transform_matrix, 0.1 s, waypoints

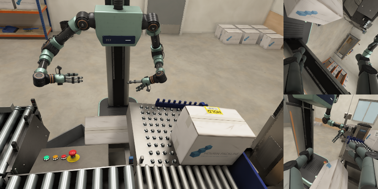R 301 -287 864, -35 92 -17, 90 38 22, 92, tips 0 -55 145, 12 54 147, -12 54 146. L 229 103 722, -24 -84 -49, 40 -54 74, 126, tips 0 75 145, 12 -74 147, -12 -74 147. Camera 1452 -63 1613, -77 15 -62, 14 99 7
right matrix: -0.270 0.898 -0.348 0.301 0.072 0.380 0.922 -0.287 0.960 0.224 -0.167 0.864; gripper: 0.092; thumb: 0.000 -0.055 0.145; index: 0.012 0.054 0.147; middle: -0.012 0.054 0.146
left matrix: 0.885 0.401 -0.237 0.229 0.023 -0.545 -0.838 0.103 -0.465 0.736 -0.491 0.722; gripper: 0.126; thumb: 0.000 0.075 0.145; index: 0.012 -0.074 0.147; middle: -0.012 -0.074 0.147

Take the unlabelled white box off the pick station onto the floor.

right matrix: -0.304 0.893 -0.331 0.322 0.234 0.407 0.883 -0.292 0.923 0.191 -0.333 0.831; middle: -0.012 0.054 0.147
left matrix: 0.849 0.491 -0.193 0.229 0.116 -0.531 -0.840 0.108 -0.515 0.691 -0.508 0.701; thumb: 0.000 0.076 0.145
